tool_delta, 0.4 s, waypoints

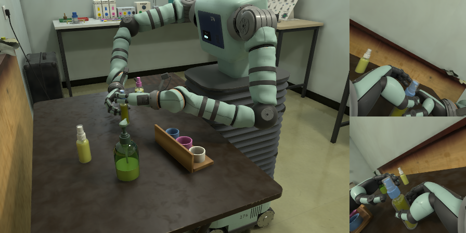R -195 437 949, 66 35 -67, -72 4 -69, 25, tips 16 19 105, 18 56 106, 5 56 106. L -185 382 942, -65 21 73, 76 10 64, 35, tips 13 -16 104, 20 -63 105, 5 -64 105. Base. Camera 1235, 0 44 90, 100 1 0

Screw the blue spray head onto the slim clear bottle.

R496500502500499501485t503547473i498469485m499482492 L527496478497488522499t500499500i500501500m500501500 B500500500
